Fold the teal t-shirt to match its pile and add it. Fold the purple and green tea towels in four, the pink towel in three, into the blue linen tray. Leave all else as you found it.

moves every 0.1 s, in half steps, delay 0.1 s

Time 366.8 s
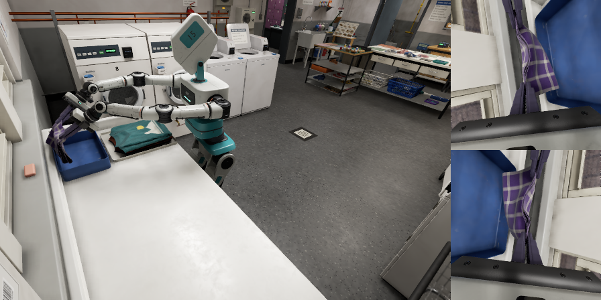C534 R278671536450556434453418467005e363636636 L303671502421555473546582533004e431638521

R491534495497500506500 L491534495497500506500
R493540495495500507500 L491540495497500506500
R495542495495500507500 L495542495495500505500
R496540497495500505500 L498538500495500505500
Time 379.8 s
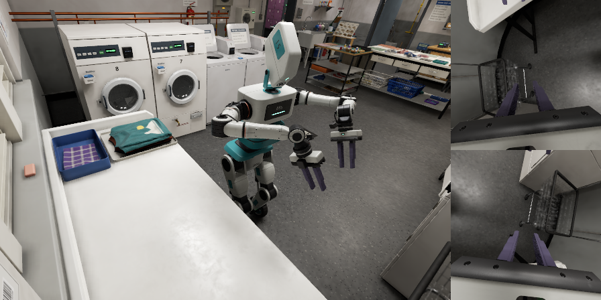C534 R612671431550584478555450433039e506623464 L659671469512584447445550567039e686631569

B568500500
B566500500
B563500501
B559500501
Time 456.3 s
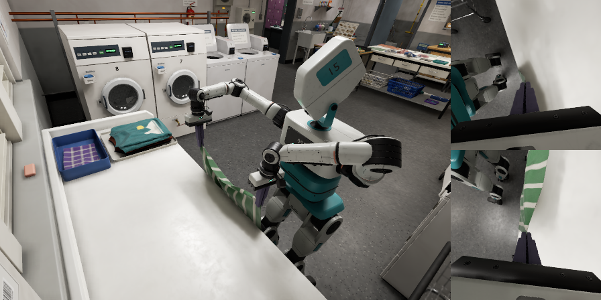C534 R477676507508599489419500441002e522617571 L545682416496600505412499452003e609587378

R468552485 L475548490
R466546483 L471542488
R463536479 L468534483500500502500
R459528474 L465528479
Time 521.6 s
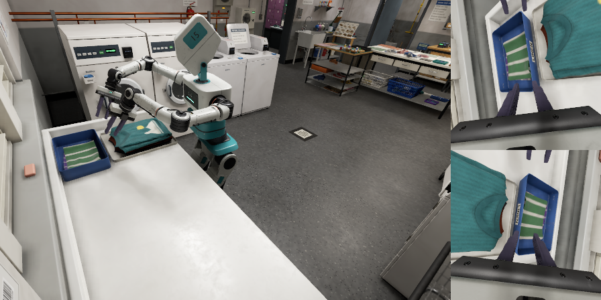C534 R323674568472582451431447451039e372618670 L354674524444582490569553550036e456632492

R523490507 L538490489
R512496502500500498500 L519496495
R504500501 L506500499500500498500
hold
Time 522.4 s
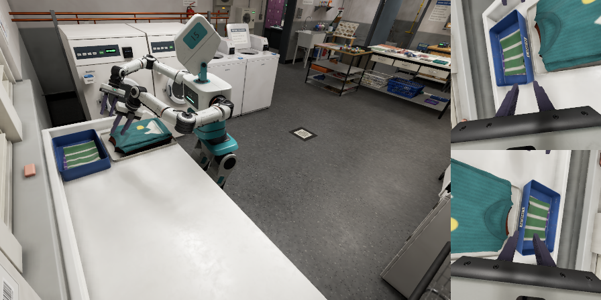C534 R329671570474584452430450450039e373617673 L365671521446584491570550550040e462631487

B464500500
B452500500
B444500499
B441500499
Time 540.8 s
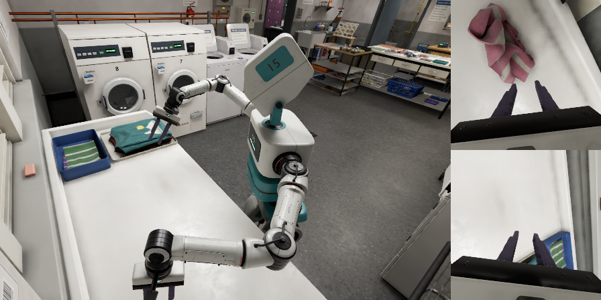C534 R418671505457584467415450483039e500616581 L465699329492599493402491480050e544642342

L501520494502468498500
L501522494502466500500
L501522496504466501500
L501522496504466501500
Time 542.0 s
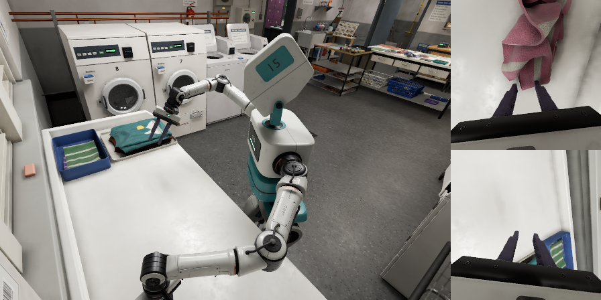C534 R418671505457584467415450483039e500616581 L465716327498600497442497418047e540648344

hold
hold
hold
L500502500
L500508500
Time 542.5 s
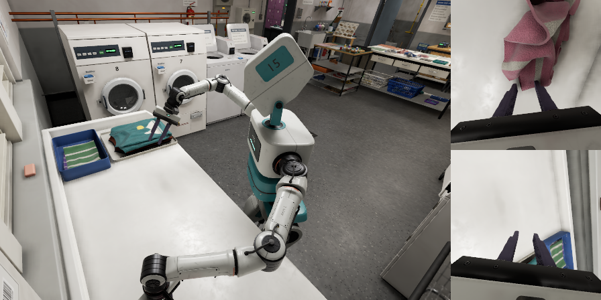C534 R418671505457584467415450483039e500616581 L465718327498600497446497416047e540649345

L500516498
L498520498
L500518500
hold
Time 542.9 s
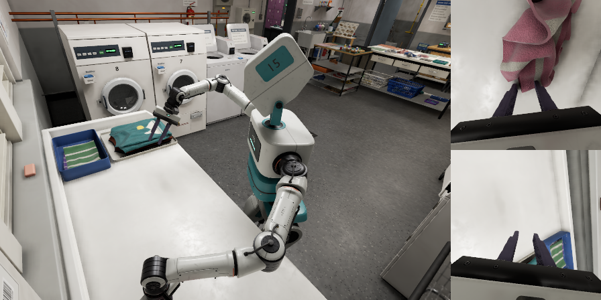C534 R418671505457584467415450483039e500616581 L465720327498600497446497416047e540650345

L502508500
hold
L502510500502500498494
L500510498
L498510498502500498488
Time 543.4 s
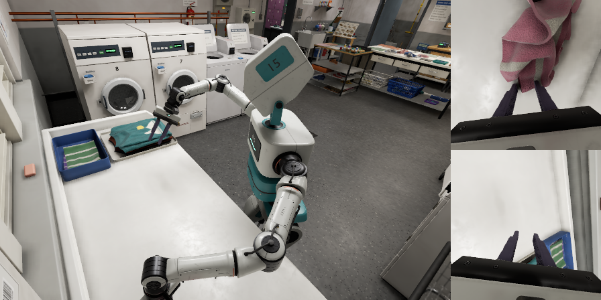C534 R418671506457584467415450483039e500616581 L465720327498600497446496416047e540650345

L499508496
L499510496502502498491
L499510496
L499510496500500498495
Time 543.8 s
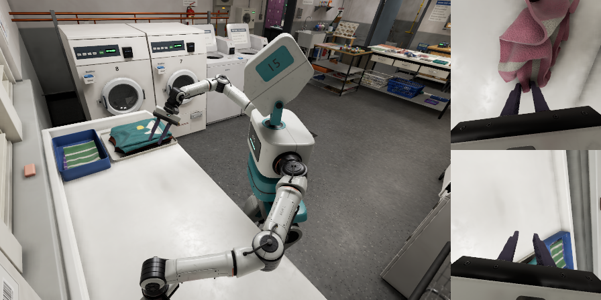C534 R418671506457584467415450483039e500616581 L464720326498600497446496416027e539650345

L499510496
L499508496502500498494
L497510494
L497510495500500500493
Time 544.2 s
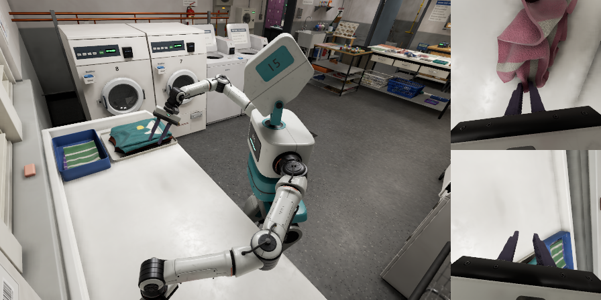C534 R418671506457584467415450483039e500616581 L464720325498600497446496416016e538650346

L499510494500500500500
L499510494500500500493
L497510494
L497510494
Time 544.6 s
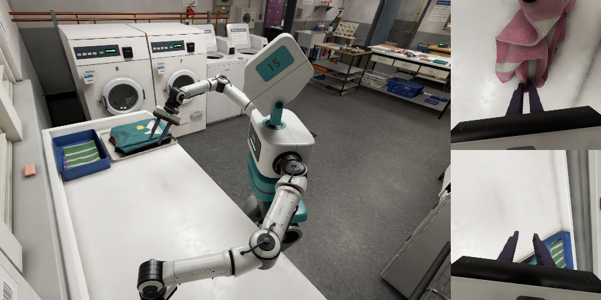C534 R418671506457584467415450483039e500616581 L463720324498600497446496416013e537650346

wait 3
L500512498
hold
L500510498
L500510498502500498500
L500512498
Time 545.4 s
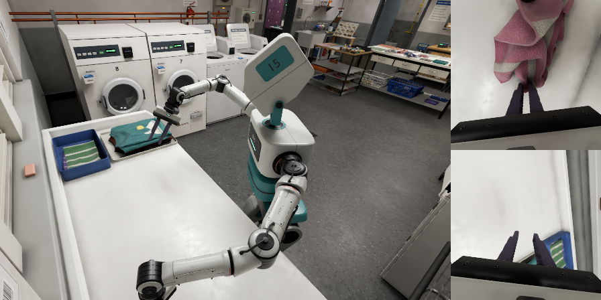C534 R418671506457584467415450483039e500616581 L463720324498600496446496416013e536650346

hold
hold
R511498508498508500500 L504492501500502498500
R526494518494516499500 L506470503502506498500
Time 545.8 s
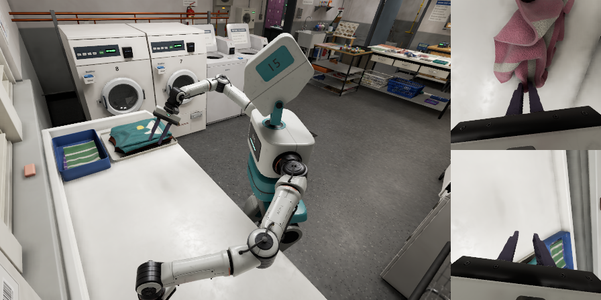C534 R418671506457584467415450483039e500616581 L462720324498600497446496416013e536650347

R541488528492524499500 L509444507504508499500
R548488533490530499503 L512424514505510497500
R544492532488520496500 L514424516503520496500
R533494527489506492500 L514432518502532498500
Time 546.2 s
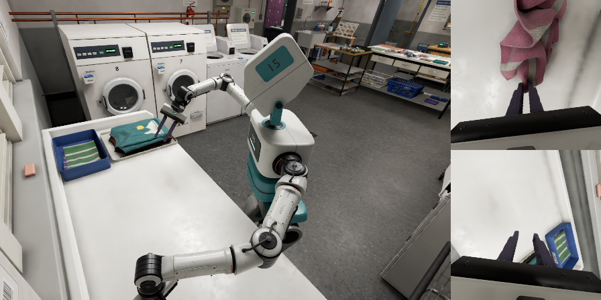C534 R426669511452582470414450501039e507616589 L464710325499600499441499419013e537646346

R527494524489500490500 L513438520500538500500
R525496522491498491500 L513442522500538500500
R521496521491498491500 L515444524500536498500
R520496519489498492503 L515446524500536498500
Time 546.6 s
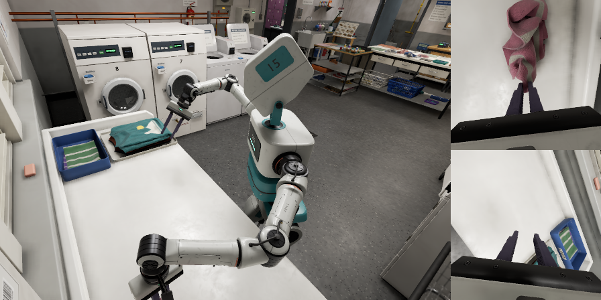C534 R433668517455582464411455507042e513620596 L467695329499600500422499437013e540642344

R518498519489498492500 L515448526502538498500
R518498519489498490500 L514450528502538500500
R516498516489500490500 L514452530500538500500
R514498516489500492503 L514454532500536500500
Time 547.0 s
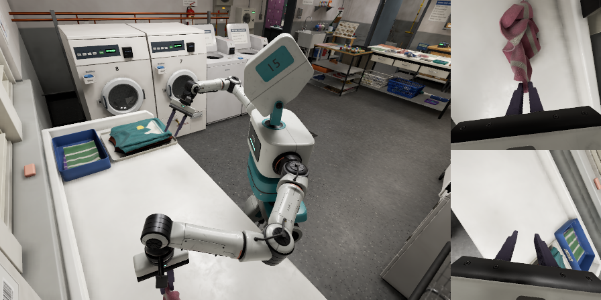C534 R436667520460582458409460509045e518623600 L470685334500600500409500458013e542638343

R514498516491498493500 L514454532500536498500
R514498514491498493500 L514456532500536498500e506476501
R514500512489498490500 L513458536502538500500e510468499
R514500512489500490500 L513458536502538500500e508466501
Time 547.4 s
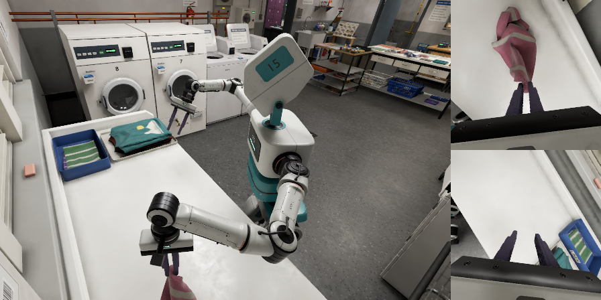C534 R440666524466580451406467511048e521626602 L473674342500600499401500488013e543635343

R515500510491500493500 L513460536500536500500e504464503
R515500510491498493503 L511462538500536500500e508466503
R517500510491498493500 L510462542502538500500e503468505
R517500508491500493500 L508462544502538500500e503468506
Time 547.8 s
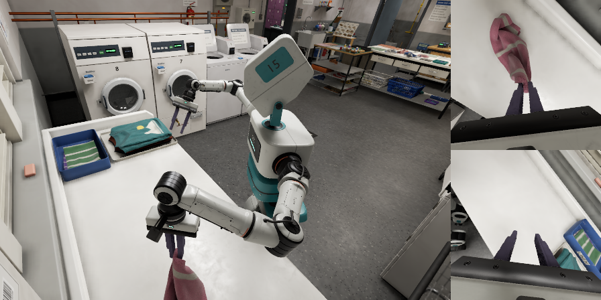C534 R443666526472578444404474512048e524629604 L476665350500600499401500517013e545627343

R517500506491500493500 L508462546502536500500e503464508
R517500506493498493500 L505462549502536502500e501462510
R517500508493498493500 L505462553502538502500e500462512
R517500508493500491500 L502464557502538502500e498460514
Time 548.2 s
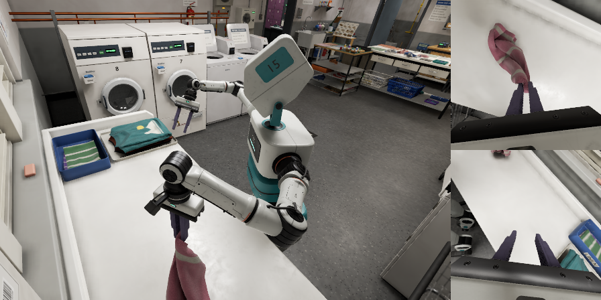C534 R446666528475576440403479513051e527631605 L478658359499600500409499540013e546620345

R517502506491500491500 L500464561502536502500e496458518
R515502506491498493503 L499464563502536500500e491462521
R515502506493498493500 L499464566502536500500e487466522
R516500504493500493504 L496466570504536503500e487462524
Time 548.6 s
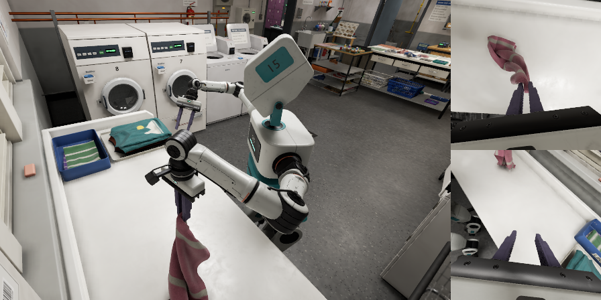C534 R450667530480574435402486514051e529633607 L478650371498600501424498565013e544611349

R518502504493500493500 L496466572504538503500e484464526
R518502504493498493500 L496468574502538502500
R516502502493498493500 L493468578502536502500
R516502502491500491500 L493470580502536500500e472470539
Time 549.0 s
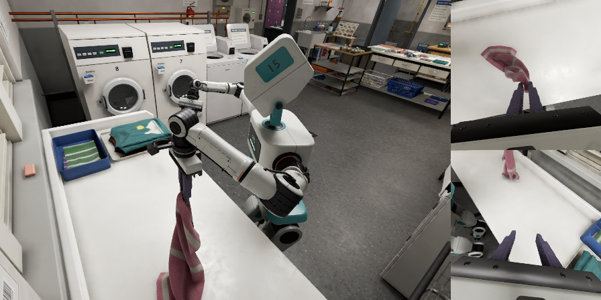C534 R454667531485570431401492514055e531634608 L477641389497600503448496585013e540603355

R516502502491500493500 L491470581502536500500e472466543
R516502502493498493500 L490470585502536502500e470472544
R516502498493498493503 L488472589502538502500e465476548
R516502498491500493500 L488474589502538502500e465478552
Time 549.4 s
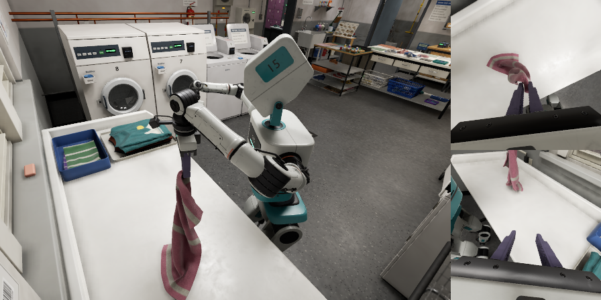C534 R457667531489567426401499513055e533636608 L475635407498600505473495596013e534597364

R516502498491500493500 L487474591504536503500
R516504500493498491504 L487474595504536503500
R514504498493498491500 L484476597502536502500
R513504496493500493500 L484476599502536502500
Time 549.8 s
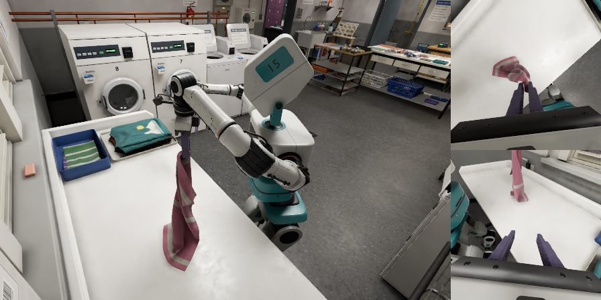C534 R461668531494563422401506513059e535637609 L473629427498600507502493600012e525592377

R515504494491500493500 L486478601502538502500
R515504496491498493500 L486480599502536502500
R513504496495498495500 L487484581502528502500
R508502497497500495500 L490490559502520502500
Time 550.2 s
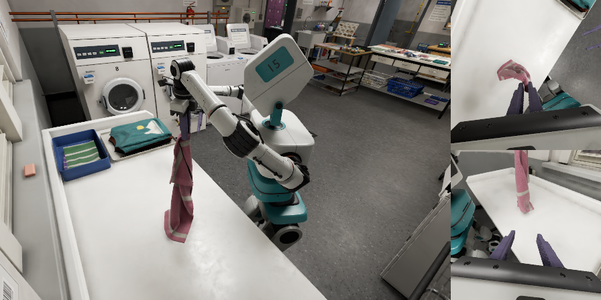C534 R464669530498558419401512511059e536638609 L469624449499600507529493595012e517590395

R505500497 L494496529502510502500
L497498508
L500498500502500500500
hold
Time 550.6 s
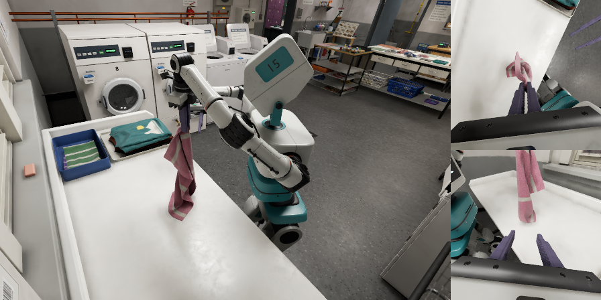C534 R465669530499557418402514511059e537638609 L468623457499600508538493592007e515590403

L500500500
hold
B496500503
B487500511
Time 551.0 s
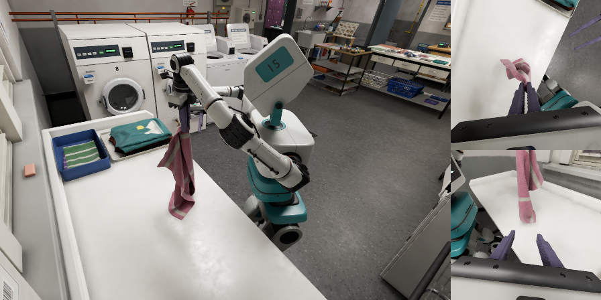C534 R465669529499557418402514511059e537638609 L468623457499600509538492592007e515590403

B475500520
R504498499 B464499529
L504498499 B454498537
L502498498500500502500 B447498544
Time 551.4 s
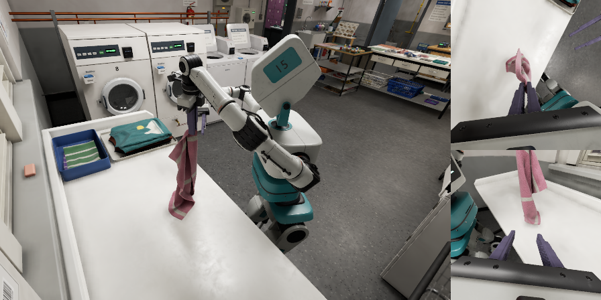C534 R472669525504557418401514506059e539638608 L478623452499600509533492594007e529590401

B441498549
R502498498 B437497552
B434496554
B435496554
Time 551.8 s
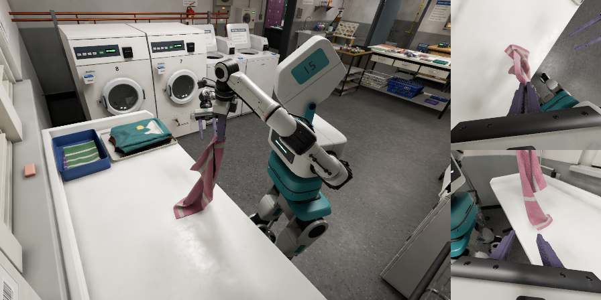C534 R491669514516557419401514491059e545638607 L508623443497600508519492598007e565590399

B438497551
R498500500 B443498547
B450498542
B458498535
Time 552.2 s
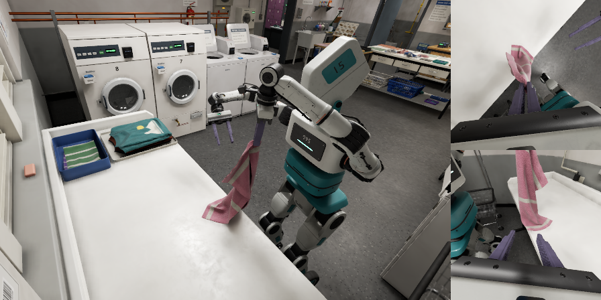C534 R513669506528557423404514476059e551638606 L541623439496600508504492600007e604590404

B468499526
R498502502 B479500517
R498502502 L496502499500500498500 B491500508
hold
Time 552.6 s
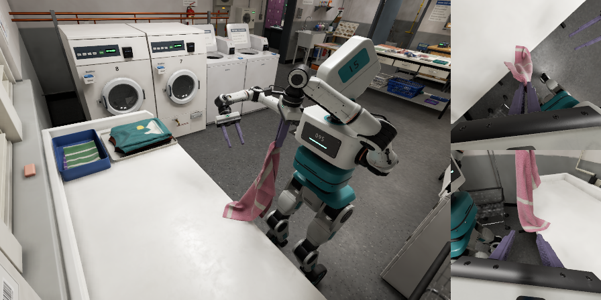C534 R525669503534557425406514468059e555638606 L559622439495600507495492600007e624590409

hold
hold
hold
hold
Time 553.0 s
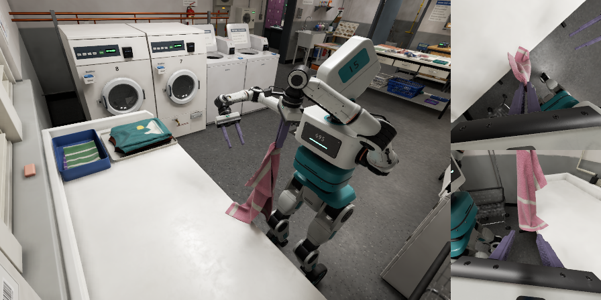C534 R525669503534557425406514468059e555638606 L558623438496600508495492600007e624590410

hold
hold
hold
hold
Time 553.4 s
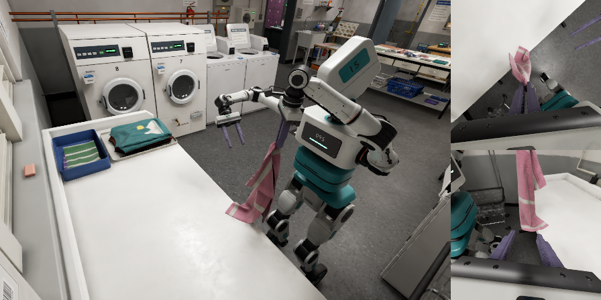C534 R525669503534557425406514468059e555638606 L559623438496600507495492600007e624590410

L500500502500506500500
L501500504500512500500e503494506
L501498506498520500500
L503496506498526500500
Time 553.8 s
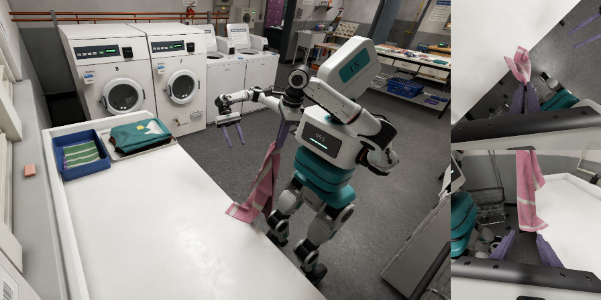C534 R525669503534557425406514468059e555639606 L559623439496600508500492600007e625589411

L503498508498528500500e499494506
L503500506498528500500e505488511
L503498508498528502500
L503498508498528502500
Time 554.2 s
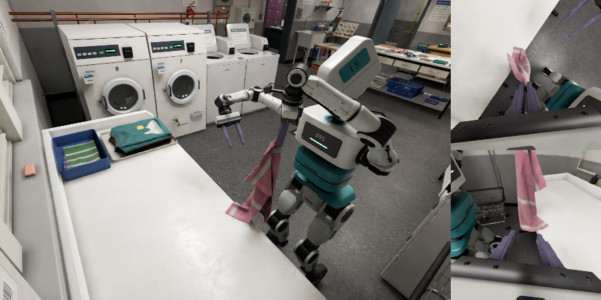C534 R525669503534557425406514468059e555638606 L559623440498600507520494598007e625588413

L503498508498530500500
L501500508496530499500e496496512
L503498508496528499500e502490512
L503498508498528500500e506488513
